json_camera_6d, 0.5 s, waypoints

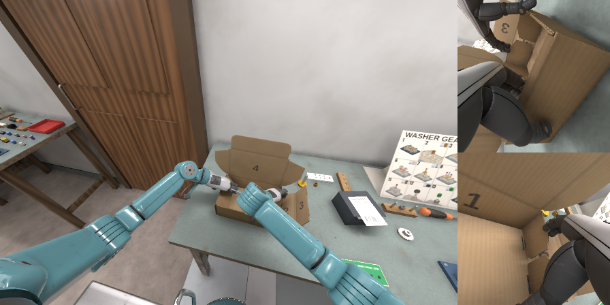R 152 215 612, 7 74 67, 79 -45 41, 96, tips 15 -36 106, 21 127 110, 4 129 110. L -10 160 701, 23 38 90, -96 -7 28, 31, tips 16 -25 124, 21 -73 125, 4 -70 125. Base. Head 13 42. Camera 632, 0 -74 -67
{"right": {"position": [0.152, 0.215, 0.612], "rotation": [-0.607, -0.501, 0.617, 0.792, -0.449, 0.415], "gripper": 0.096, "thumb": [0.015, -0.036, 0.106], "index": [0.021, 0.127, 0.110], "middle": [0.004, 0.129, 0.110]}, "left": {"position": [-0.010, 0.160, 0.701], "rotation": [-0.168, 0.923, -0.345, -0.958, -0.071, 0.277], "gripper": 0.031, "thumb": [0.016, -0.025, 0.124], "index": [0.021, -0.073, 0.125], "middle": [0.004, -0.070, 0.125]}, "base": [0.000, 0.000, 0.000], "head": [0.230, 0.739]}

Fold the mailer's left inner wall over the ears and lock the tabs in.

{"right": {"position": [0.153, 0.221, 0.617], "rotation": [-0.603, -0.495, 0.626, 0.796, -0.427, 0.430], "gripper": 0.096, "thumb": [0.018, -0.034, 0.107], "index": [0.023, 0.120, 0.113], "middle": [0.005, 0.128, 0.110]}, "left": {"position": [-0.007, 0.156, 0.712], "rotation": [-0.007, 0.995, -0.101, -0.942, 0.028, 0.336], "gripper": 0.011, "thumb": [0.016, -0.038, 0.121], "index": [0.021, -0.063, 0.124], "middle": [0.004, -0.063, 0.124]}, "base": [0.000, 0.000, 0.000], "head": [0.230, 0.739]}
